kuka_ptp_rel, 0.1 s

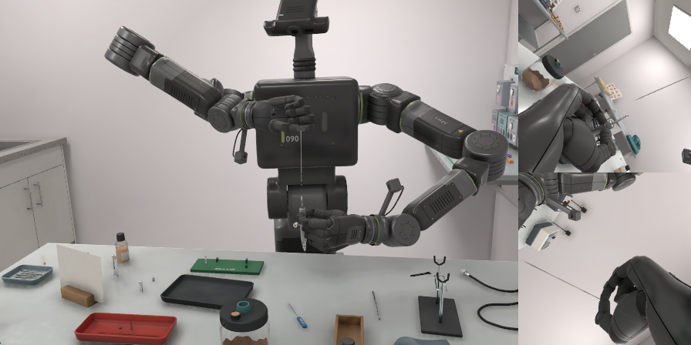R joints 137 43 -139 133 -46 -33 68, 446 -28 359, 94 34 -1, -34 94 0, 0, tips 18 40 106, 20 50 108, 7 43 70, -10 41 62, -21 40 56. L joints 69 37 -102 92 -134 -35 -62, 439 -43 176, -38 -91 17, -92 38 -3, 0, tips 18 -35 106, 19 -55 108, 7 -45 62, -11 -43 55, -23 -42 51. Torso joints 370. Base. Camera 1377 -72 502, -97 -5 -24, -4 100 -4

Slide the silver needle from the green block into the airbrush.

R: PTP_REL {A1 0.03, A2 0.30, A3 0.89, A4 -0.17, A5 1.71, A6 1.76, A7 -0.03}
L: PTP_REL {A1 -0.03, A2 -0.04, A3 -0.02, A4 -0.07, A5 -0.01, A6 -0.04, A7 0.00}
